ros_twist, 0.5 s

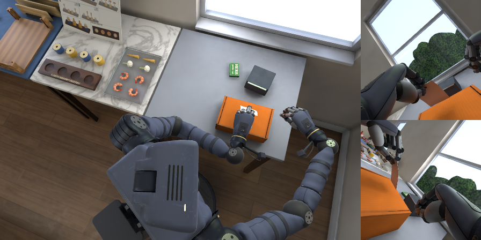R 655 -54 979, 10 64 -76, 12 76 64, 0, tips 15 42 124, 22 51 126, 4 51 125, -12 51 122, -28 53 109. L 524 53 1033, 66 40 -64, -55 -33 -77, 0, tips 15 -42 123, 23 -52 126, 6 -53 124, -10 -42 56, -22 -42 51. Base. Camera 94 -93 2010, 17 31 -94, 77 -64 -7

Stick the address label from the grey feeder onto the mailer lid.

right_twist: {linear: {x: -0.006, y: 0.018, z: 0.000}, angular: {x: 0.00, y: 0.00, z: 0.00}}
right_gripper: {position: 0.000}
right_thumb: {thumb_x: 0.000, thumb_y: 0.000, thumb_z: 0.000}
right_index: {index_x: 0.000, index_y: 0.000, index_z: 0.000}
right_middle: {middle_x: 0.000, middle_y: 0.000, middle_z: 0.000}
right_ring: {ring_x: 0.000, ring_y: 0.000, ring_z: 0.000}
right_little: {little_x: 0.000, little_y: 0.000, little_z: 0.000}
left_twist: {linear: {x: -0.002, y: -0.003, z: -0.010}, angular: {x: 0.01, y: -0.02, z: 0.02}}
left_gripper: {position: 0.000}
left_thumb: {thumb_x: 0.000, thumb_y: 0.000, thumb_z: 0.000}
left_index: {index_x: 0.000, index_y: 0.000, index_z: 0.000}
left_middle: {middle_x: 0.000, middle_y: 0.002, middle_z: -0.002}
left_ring: {ring_x: 0.000, ring_y: 0.000, ring_z: 0.000}
left_little: {little_x: 0.000, little_y: 0.000, little_z: 0.000}
cmd_vel: {linear: {x: 0.000, y: 0.000}, angular: {z: 0.000}}
